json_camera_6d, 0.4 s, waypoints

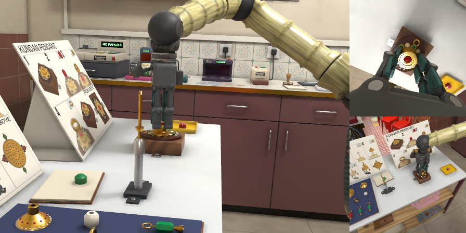R -34 8 989, -5 98 21, -13 -21 97, 44. Camera 1152, 4 -98 -21
{"arm": {"position": [-0.034, 0.008, 0.989], "rotation": [-0.990, -0.018, -0.141, -0.134, -0.212, 0.968], "gripper": 0.044}}

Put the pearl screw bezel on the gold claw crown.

{"arm": {"position": [-0.035, 0.013, 0.991], "rotation": [-0.990, -0.018, -0.141, -0.134, -0.212, 0.968], "gripper": 0.036}}
